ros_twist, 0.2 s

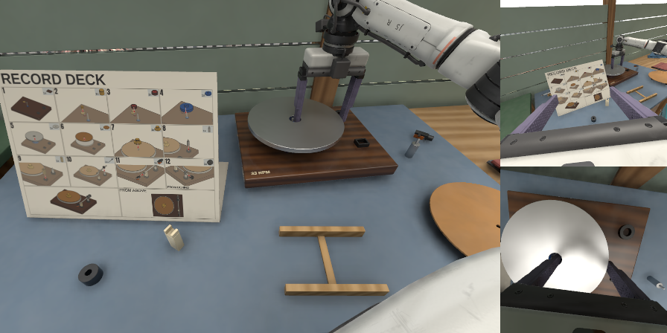R 538 -439 104, 1 1 -100, -36 -93 -1, 113. L 329 279 348, 65 -67 -35, -71 -70 3, 128. Base. Head -26 44. Camera 145 -38 430, 65 -32 -69, -44 -90 0

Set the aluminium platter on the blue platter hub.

right_twist: {linear: {x: 0.002, y: 0.001, z: -0.045}, angular: {x: 0.05, y: 0.01, z: 0.00}}
right_gripper: {position: 0.103}
left_twist: {linear: {x: 0.000, y: 0.000, z: 0.000}, angular: {x: 0.00, y: 0.00, z: 0.00}}
left_gripper: {position: 0.128}
cmd_vel: {linear: {x: 0.000, y: 0.000}, angular: {z: 0.00}}
head: {pan: 0.00, tilt: 0.00}
